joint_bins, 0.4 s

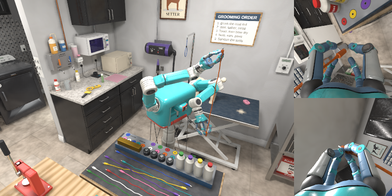R joints 146 62 -97 102 4 -64 -27, 451 -137 1681, 67 8 74, 44 76 -49, 4, tips 0 -2 122, 14 0 123, 0 15 123, -6 0 125. L joints 122 12 -85 81 -98 74 -48, 459 -141 1137, 60 -12 -79, -69 -58 -43, 40, tips 0 26 123, 27 0 123, 0 -27 123, -27 0 123. Torso joints 468. Base. Camera 934 -1026 1923, -68 55 -48, 63 78 -1

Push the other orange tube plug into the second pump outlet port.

128 128 128 128 128 128 128 0 128 128 128 128 128 128 128 128 128 128 128 128 127 129 127 131 127 128 130 53 128 124 128 125 128 128 128 131 128 131 128 128 128 128 128 128
